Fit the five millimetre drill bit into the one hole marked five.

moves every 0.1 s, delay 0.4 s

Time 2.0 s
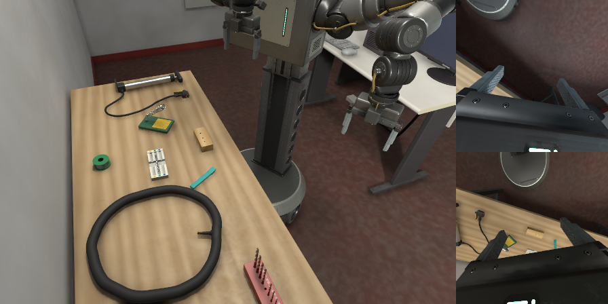C543 R514617497500600500582500443110e455536522 L604641413500600500582500443110e644542444

B500500563
B500500556
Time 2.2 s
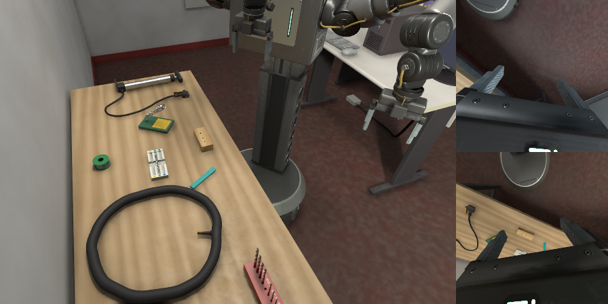C543 R523617492500600500588500453110e461536510 L622641420500600500588500453110e658542455

L498499500 B500500549
B500500542
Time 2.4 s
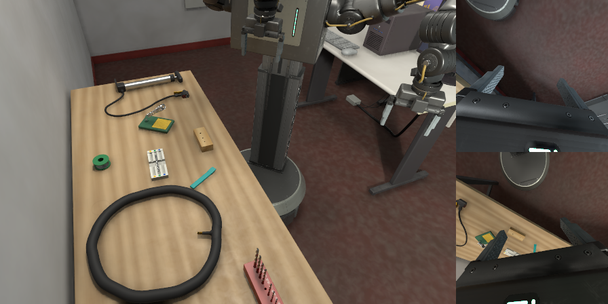C543 R533617488500600500594500465110e471536495 L641641430500600500594500465110e675542473

B500500532
L499500499 B500500523
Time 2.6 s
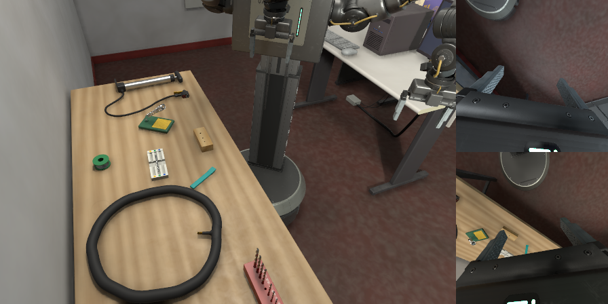C543 R539617487500600500596500474110e478536488 L652641438500600500596500473110e682542484

B500500513
R498500500 L498500499 B501500502
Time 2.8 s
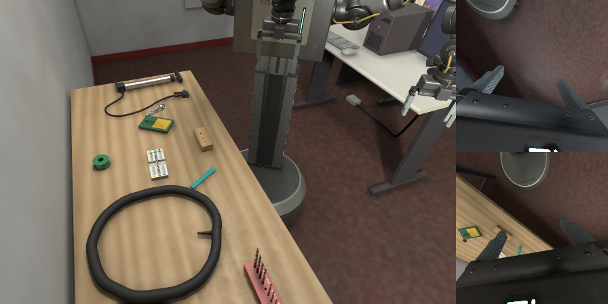C543 R544617486500600500598500480110e483536483 L660641444500600500598500480110e687542492

B508500490
B518500476
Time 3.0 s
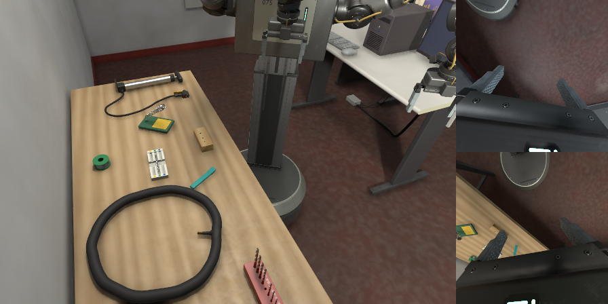C543 R547617485500600500599500484110e486536480 L664641448500600500599500483110e689542497

L498500497 B528499463
L497501494 B537498450
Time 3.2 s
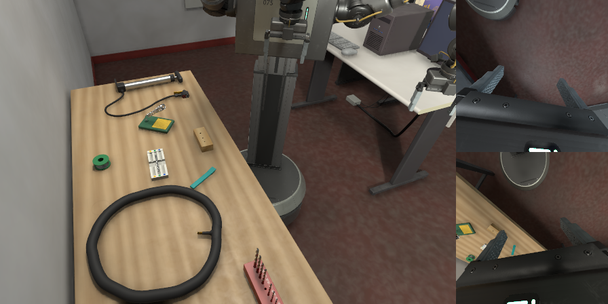C543 R548617485500600500599500484110e486536480 L665641448500600500599500484110e690542497

B546498441
R496500498 B552497435
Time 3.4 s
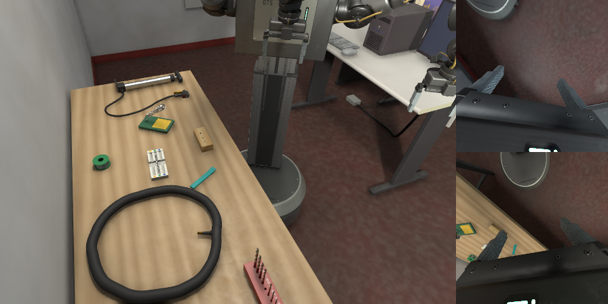C543 R545617483500600499598500482110e483536478 L661641443500600499598500481110e687542490

R497500500 L498500500 B556496428
B558496424
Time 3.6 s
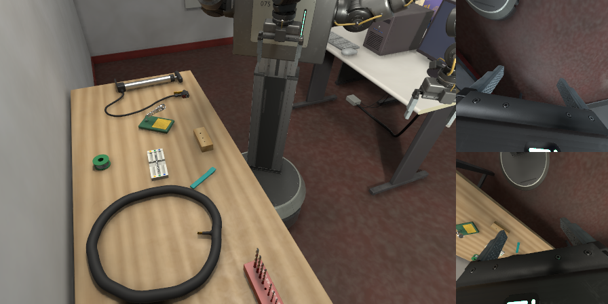C543 R538617476500600499597500474110e476536476 L650641427499600500597500474110e680542473

B559496425
L498499500 B557496428
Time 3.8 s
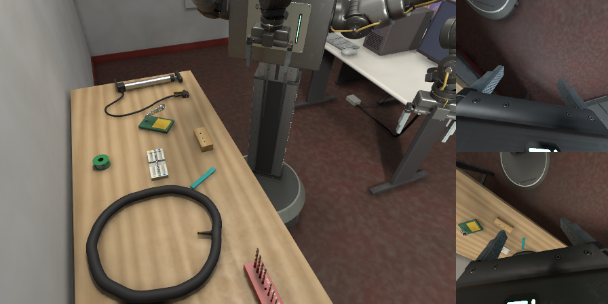C543 R530617469500600500595500468110e471536475 L639641413500600500595500468110e674542463

B553496431
B548497439
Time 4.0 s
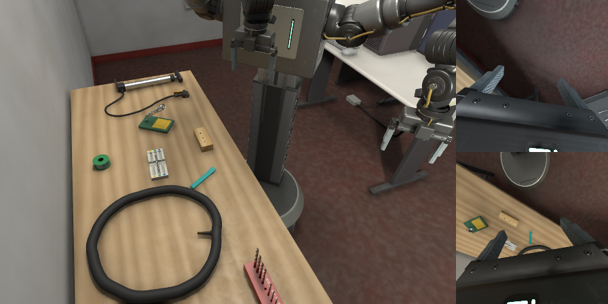C543 R516617461500600500590500457110e459536473 L618641392500600500590500457110e660542439

B541498449
L502499503 B532498460
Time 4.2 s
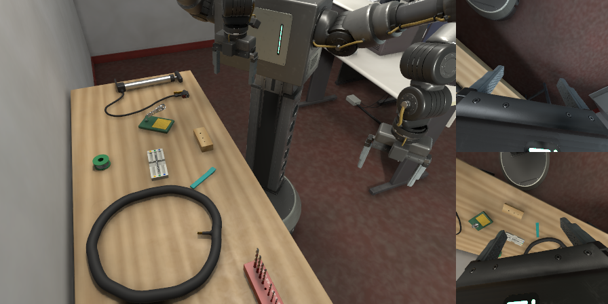C543 R498617452500600500584500445110e441536473 L590641370500600500583500445110e633542405

L503499502 B522499471
L504499502 B512499486
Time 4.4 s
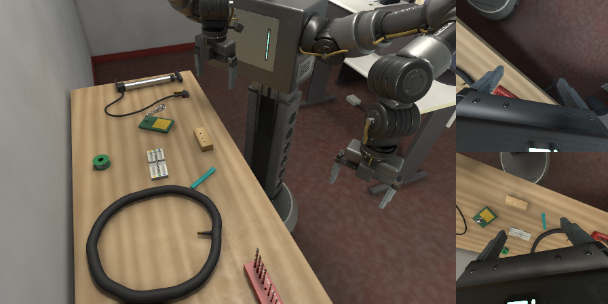C543 R486617448500600500578500437110e430536474 L569641357500600501578500437110e615542388

R504498502 L505499502
L505499502
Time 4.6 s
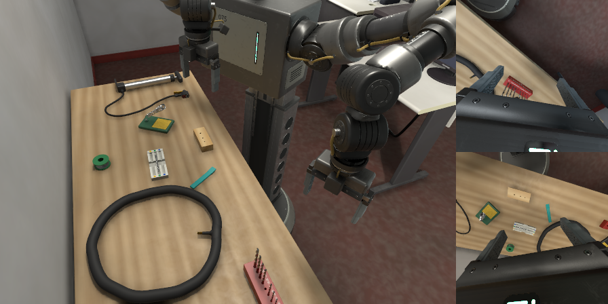C543 R477617445500600500574500432110e423536475 L554641350500600500574500432110e602542377

R503499501
hold
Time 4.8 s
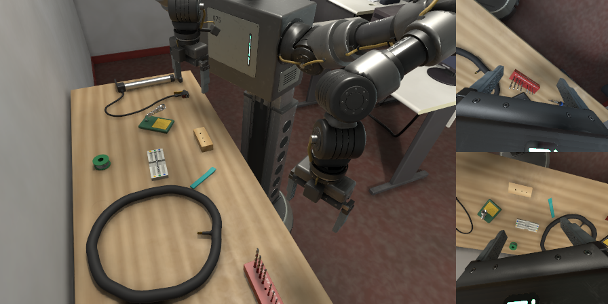C543 R473617444500600500572500431110e420536475 L548641347501600500572500430110e597542373

hold
hold
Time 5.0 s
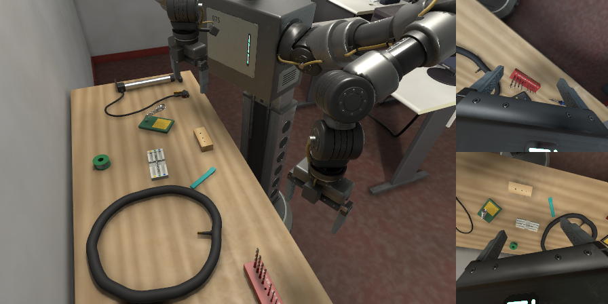C543 R474617445500600500572500431110e420536475 L549641347500600500572500431110e597542373

hold
hold
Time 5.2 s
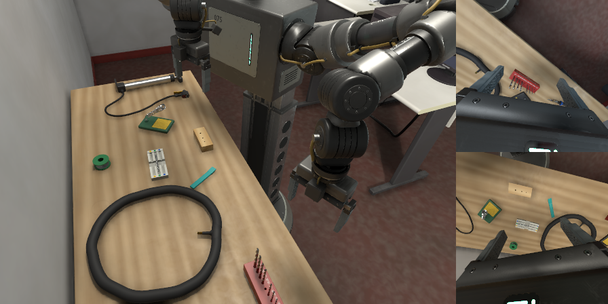C543 R475617445500600500572500431110e421536475 L550641348500600500572500431110e598542374

R495506498500506500460e498499503 L501500501500500500460 B500500500
R487513495500512500460e496499504 L500500500500500500460
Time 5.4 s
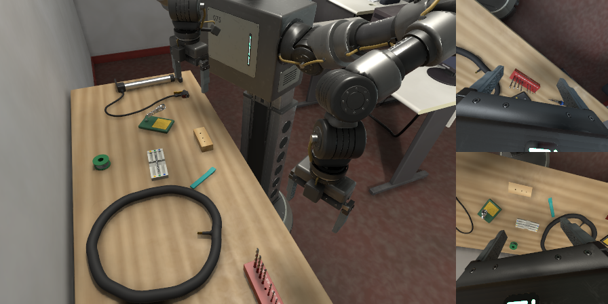C543 R474617445500600500572500431110e421536475 L549641347500600500572500430110e598542373

R478521492500519500460e490507502 L499500500500500500460
R474526491500525500460 L499499500500500500460
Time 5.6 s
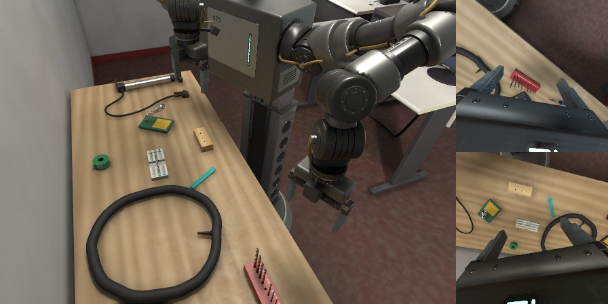C543 R474617445500600500572500431110e421536475 L549641347500600500572500430110e598542373

R473531490500529500460e484518498 L499500500500500500460
R473532490500531500460e487514499 L500500500500500500460
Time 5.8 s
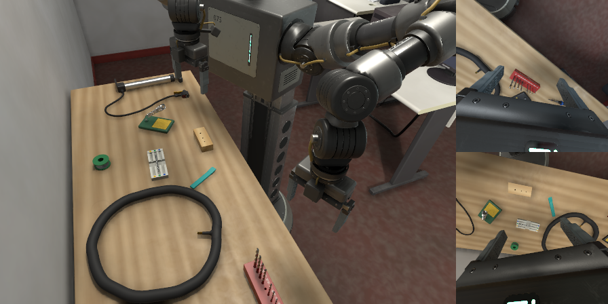C543 R473619444500600500568500427110e421536476 L549641348500600500572500430102e598542373

R474533491500532500462e487518497 L500500500500500500473
R475533491499532500500
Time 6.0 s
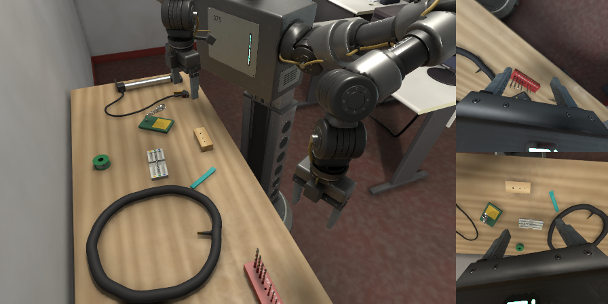C543 R467625442500600500553500415079e417539476 L549641347500600500572500430066e598542373

R477534492499532501500
R478534493500533501500
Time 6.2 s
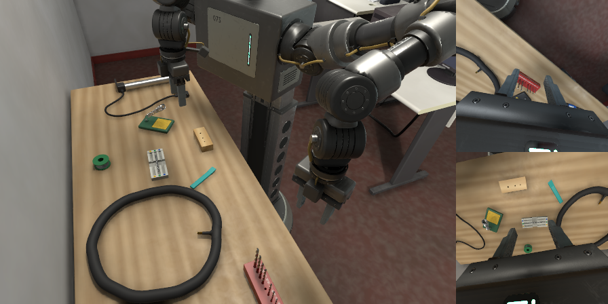C543 R461631440500600500533500406050e414542475 L549641347500600500572500430037e598542373

R481534493500532500500
R483533494500532500500
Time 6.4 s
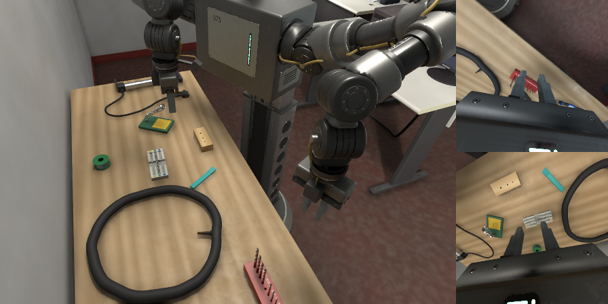C543 R458636438500600501517500401029e413544475 L549641347500600500572500430024e598542373

R485533495500532500500
R487533495499533501500
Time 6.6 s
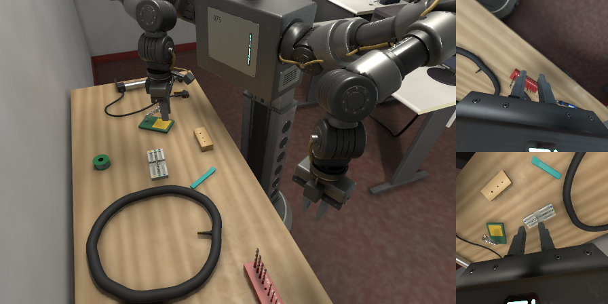C543 R452645436500600500488500401026e409552473 L549641347500600500572500430024e598542373

R489534496499532501500
R491534497500532500500
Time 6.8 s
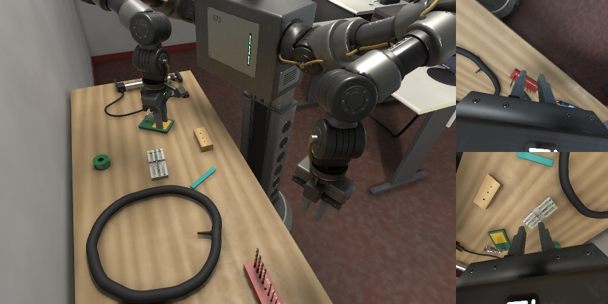C543 R448652435500600501467501406026e406559472 L549641347500600500572500430024e598542373

R493534498500532500500
R494532498500531500500e498526496
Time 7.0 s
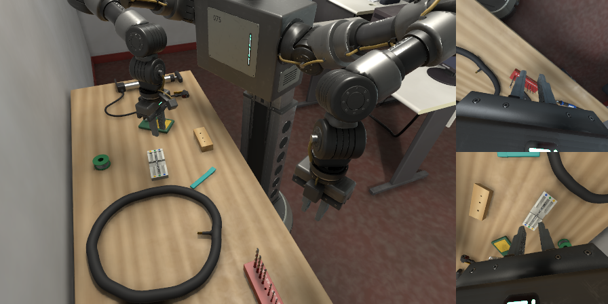C543 R445659434500600500446500416026e404565471 L549641347500600500572500430024e598542373

R496528499499527501500
R498522500499522500500
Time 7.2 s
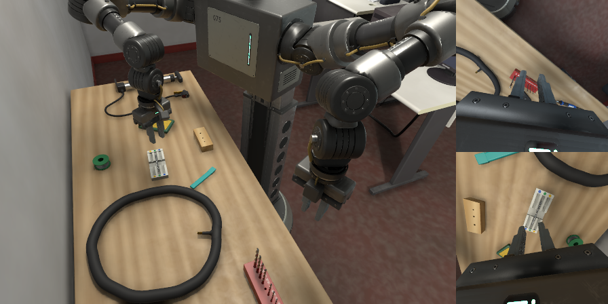C543 R444666433500600500428500430026e403571470 L549641347500600500572500430024e598542373

R500515500500515500500
R499508500500509500500
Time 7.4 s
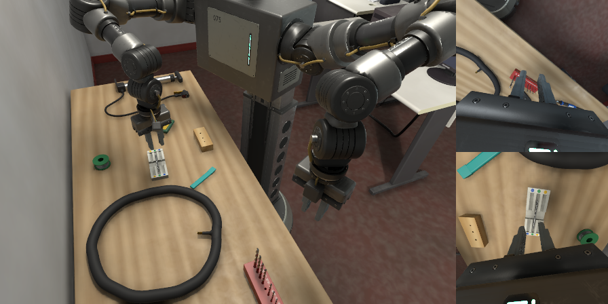C543 R443671433500600501418500443026e402574470 L549641347500600500572500430024e598542373

R500504500
hold
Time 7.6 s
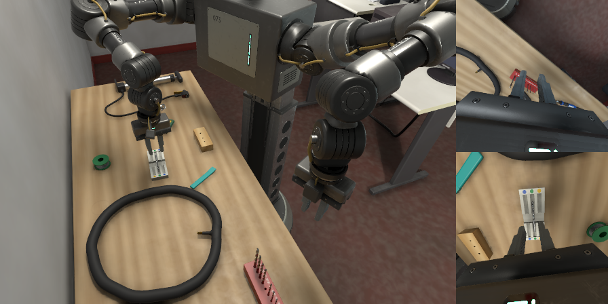C543 R442676432500600500409500459026e402579469 L549641347500600500572500430024e598542373

hold
hold
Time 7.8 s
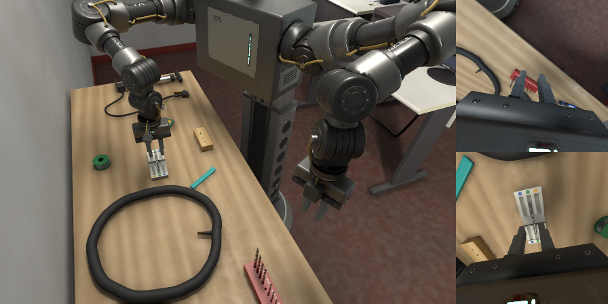C543 R442679432500600500405500468026e402582469 L549641347500600500572500430024e598542373

hold
R499510500
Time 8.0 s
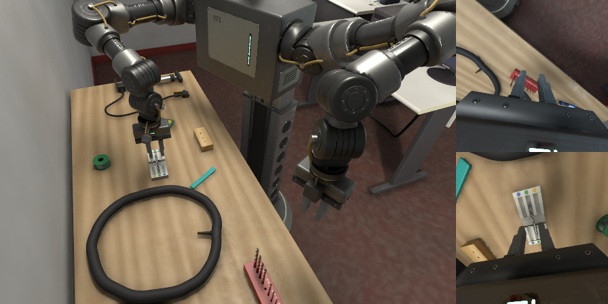C543 R442680432500600500405500470026e402583469 L549641347500600500572500430024e598542373

R498519499
R498523499
R499519499
R500513500
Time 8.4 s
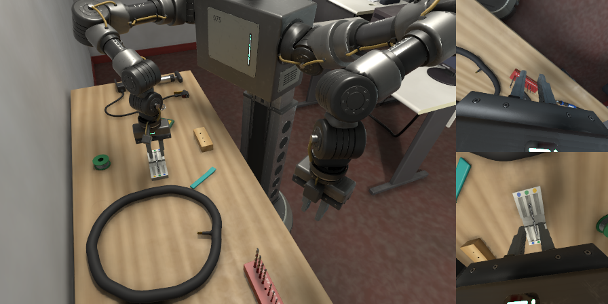C543 R442680432500600500405500470026e402584469 L549641347500600500572500430024e598542373

R500508501
hold
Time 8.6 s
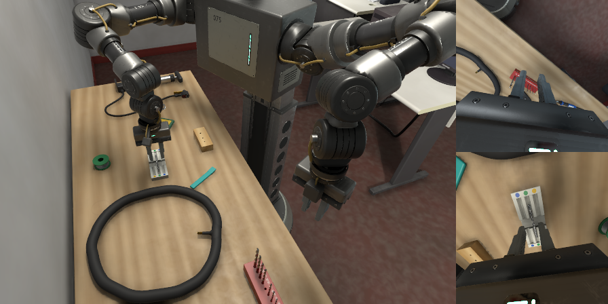C543 R441684432500600500405500470026e402588468 L549641347500600500572500430024e598542373

hold
R500500500
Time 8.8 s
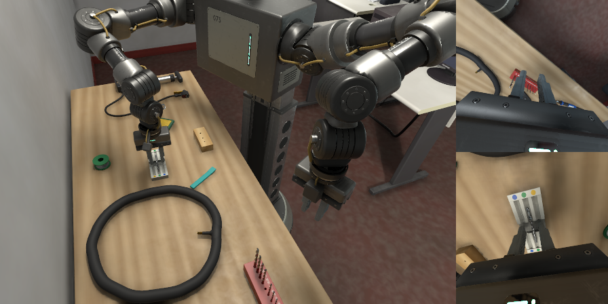C543 R441688432500600500405500470026e402590468 L549641347500600500572500430024e598542373

hold
hold
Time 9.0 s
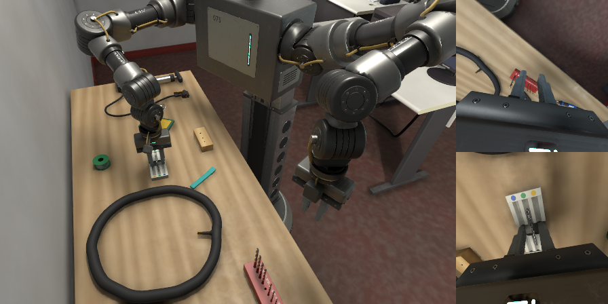C543 R441689432500600500405500470026e402591468 L549641347500600500572500430024e598542373

R500500500500500500474
hold
hold
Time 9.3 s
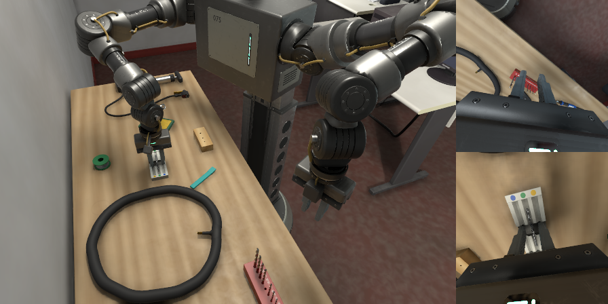C543 R441689432500600500405500470026e402591468 L549641347500600500572500430024e598542373

hold
hold
hold
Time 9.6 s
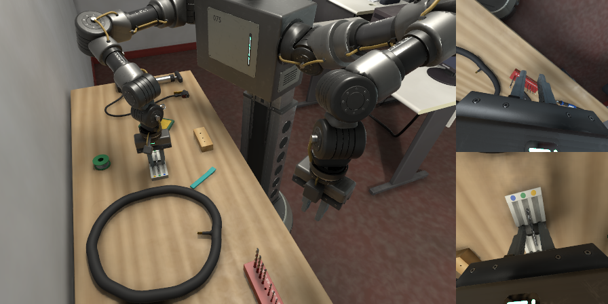C543 R441689432500600500405500470017e402591468 L549641347500600500572500430024e598542373

R500496500 L499498501500502500500
R500488500 L497495501500505500500
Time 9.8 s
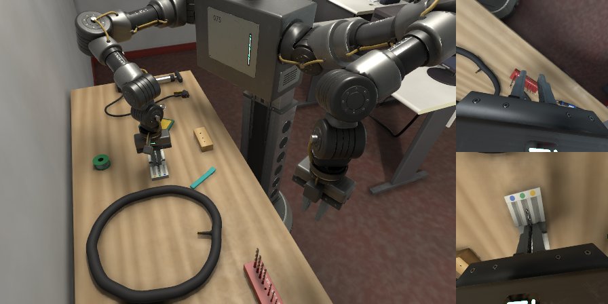C543 R441689432500600500405500470004e402591468 L549641347500600500572500430024e598542373

R502477498498500499500 L494491501500510500500
R504467495494499497500 L490488501500516500500
R509458489488498494500 L486484501500522500500
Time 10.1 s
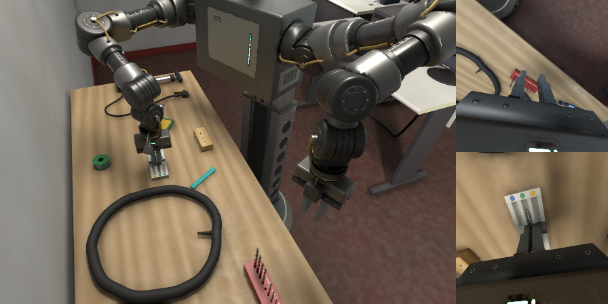C543 R441689432500600500405500470004e402591468 L549641347500600500572500430024e598542373

R515452482481497490500 L483481502500527500500
R521452474477496488500e478485528 L481480502500530500500
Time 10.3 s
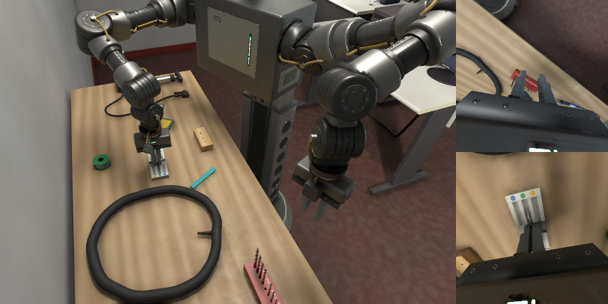C543 R441688432500600500405500470004e402589468 L549640347500600500570500428024e597541374

R526456468475495487500e483493523 L480481502500531500500
R532461462475495487500 L481483502500532500500
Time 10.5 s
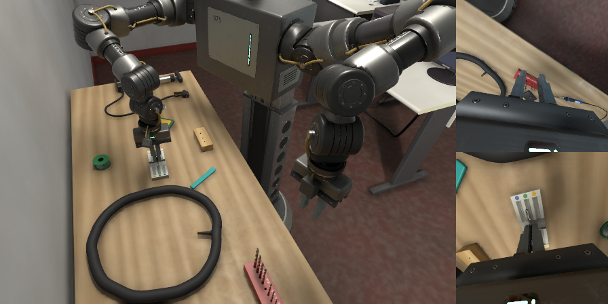C543 R442679430502600495405501469004e399583472 L546637348500600500559500419024e594538374

R536466459476495488500 L482486501500531500500
R538472457477496488500 L483488501500529500500e490496499
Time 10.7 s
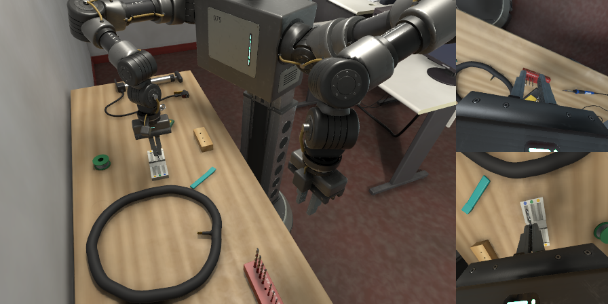C543 R446669426510598481406503467004e394580478 L543633348500600500542500409024e591535376

R539477456477496488500 L483490501500527500500e491499497
R540481455478497489500 L484492501500526500500e492501496
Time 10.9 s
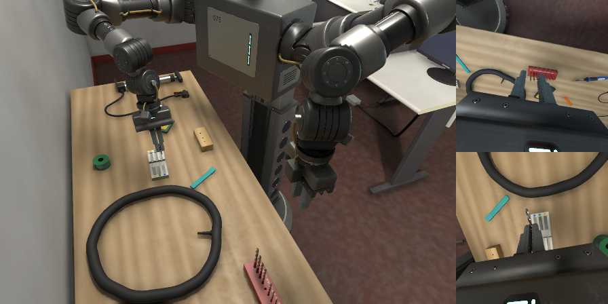C543 R451661420519592465407505463004e392579481 L538630348500600500521500402024e587532377

R541484455479497490500 L485493501500525500500e492502496
R540487455480497490500 L485494501500524500500e491501497
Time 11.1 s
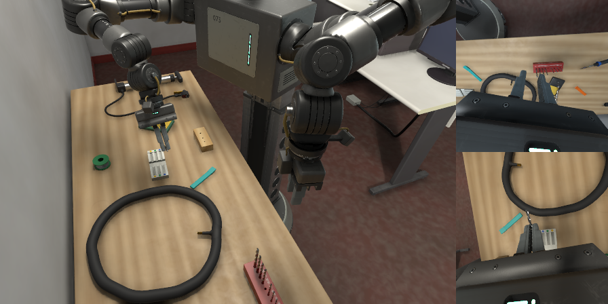C543 R459654411528583451409506459004e392583481 L535627349500600500499500400024e584530377

R541489455480496490500 L486496501500524500500e492503495
R541491455481497490500 L486497502500523500500e492503495
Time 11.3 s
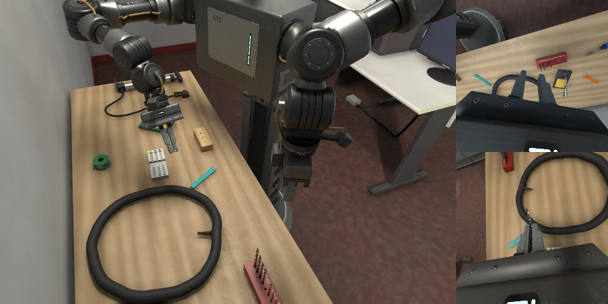C543 R465650405534575443410507456004e392586480 L532625349500600500485500401024e584530376

R541492456481497491500 L486498502500522501500
R541493456482497491500 L487498501500522500500e490501497
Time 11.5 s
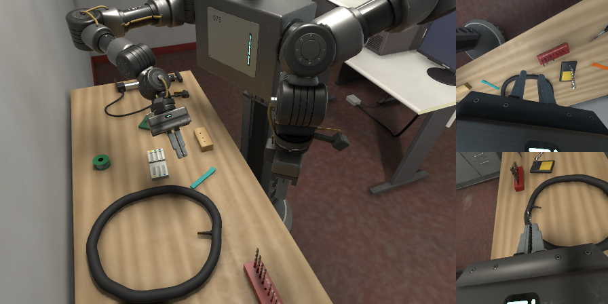C543 R475646394541561432412506452004e396597475 L529624349500600500464500407024e581531375

R541494457482497491500 L487499501500521500500e491505494
R540495457483497491500 L487500501500521500500e491504495
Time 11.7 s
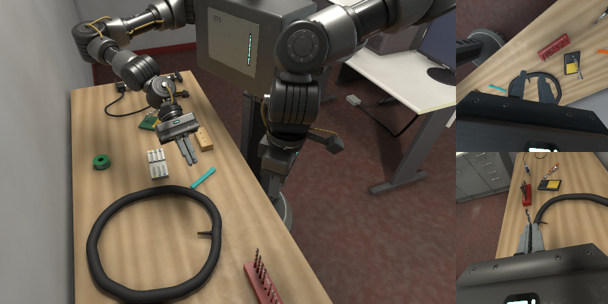C543 R483644385547549426414506449004e400606472 L526623349501600500448500414024e579532374

R540496457483497491500 L487502501500521500500e490502496
R537497461484498492500 L489501501500519500500e492504495
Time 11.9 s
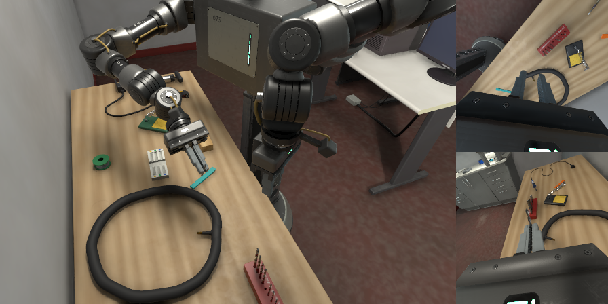C543 R489643378550539423415505447004e403610470 L523623350500600500439500421024e578531374

R532498468487499494500 L491501502500515500500e494506494
R524499477492499497500 L493501501500511500500
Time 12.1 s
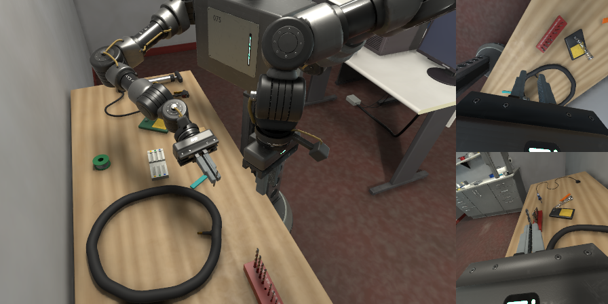C543 R497641369554527420417504445004e411618466 L521622350500600500428500431024e576532373

R516500486496499499500 L495501501500507500500
R508501493 L497500501500504500500
